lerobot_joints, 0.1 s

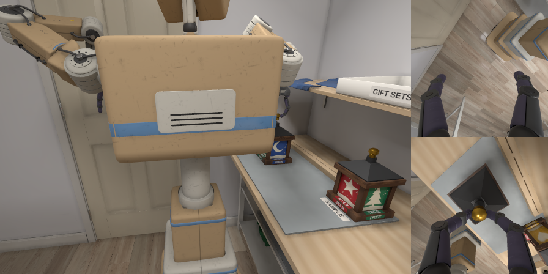R joints 119 -3 119 96 60 26 -54, 380 -463 260, 0 0 -100, -62 -79 0, 24, tips 0 -21 146, 0 19 146. L joints 138 56 -113 136 -84 30 -150, 274 332 338, -1 0 -100, -72 -70 1, 126, tips 0 75 146, 0 -74 147. Torso joints 597. Base. Camera -604 41 543, 93 -12 -36, -13 -99 -1
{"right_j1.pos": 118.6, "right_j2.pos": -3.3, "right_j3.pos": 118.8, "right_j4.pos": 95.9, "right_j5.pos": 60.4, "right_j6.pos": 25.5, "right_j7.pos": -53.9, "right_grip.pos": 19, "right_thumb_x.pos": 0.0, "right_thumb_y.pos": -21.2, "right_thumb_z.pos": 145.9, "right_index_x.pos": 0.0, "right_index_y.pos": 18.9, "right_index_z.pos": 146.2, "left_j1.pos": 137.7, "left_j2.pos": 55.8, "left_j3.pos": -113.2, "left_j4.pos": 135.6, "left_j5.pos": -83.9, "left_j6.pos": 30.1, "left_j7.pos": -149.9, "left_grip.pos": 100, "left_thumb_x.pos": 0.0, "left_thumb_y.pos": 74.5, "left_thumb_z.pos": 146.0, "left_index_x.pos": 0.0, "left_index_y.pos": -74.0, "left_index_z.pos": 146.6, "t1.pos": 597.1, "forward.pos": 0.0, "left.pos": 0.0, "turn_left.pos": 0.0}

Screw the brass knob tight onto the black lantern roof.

{"right_j1.pos": 118.3, "right_j2.pos": -3.5, "right_j3.pos": 118.9, "right_j4.pos": 96.5, "right_j5.pos": 60.3, "right_j6.pos": 24.8, "right_j7.pos": -54.3, "right_grip.pos": 7, "right_thumb_x.pos": 0.0, "right_thumb_y.pos": -10.9, "right_thumb_z.pos": 142.6, "right_index_x.pos": 0.0, "right_index_y.pos": 3.9, "right_index_z.pos": 141.2, "left_j1.pos": 137.7, "left_j2.pos": 55.8, "left_j3.pos": -113.2, "left_j4.pos": 135.6, "left_j5.pos": -83.9, "left_j6.pos": 30.1, "left_j7.pos": -149.9, "left_grip.pos": 100, "left_thumb_x.pos": 0.0, "left_thumb_y.pos": 74.6, "left_thumb_z.pos": 146.0, "left_index_x.pos": 0.0, "left_index_y.pos": -74.0, "left_index_z.pos": 146.6, "t1.pos": 597.1, "forward.pos": -0.2, "left.pos": 0.0, "turn_left.pos": 0.0}
